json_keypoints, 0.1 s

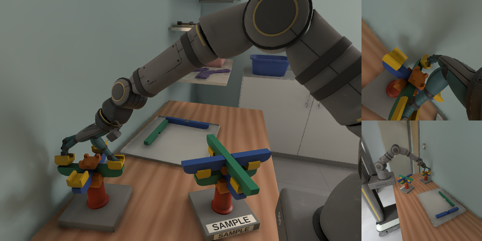R 634 -60 163, 5 0 -100, 98 17 5, 81, tips 12 -30 90, 17 108 92, 2 111 91. Base. Camera 289 315 492, 25 -87 -42, -96 -28 2
{"arm": {"points": [627.6, -60.3, 282.4, 584.7, -68.2, 159.8, 683.7, -51.2, 165.3], "thumb": [12.4, -30.1, 90.3], "index": [17.2, 108.1, 91.8], "middle": [2.1, 111.4, 90.5]}, "base": [0.0, 0.0, 0.000]}

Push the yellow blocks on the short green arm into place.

{"arm": {"points": [628.3, -58.4, 269.2, 583.3, -66.1, 147.4, 682.3, -48.8, 151.2], "thumb": [13.0, -29.5, 91.1], "index": [18.2, 108.5, 91.2], "middle": [3.5, 107.0, 93.8]}, "base": [0.0, 0.1, 0.000]}
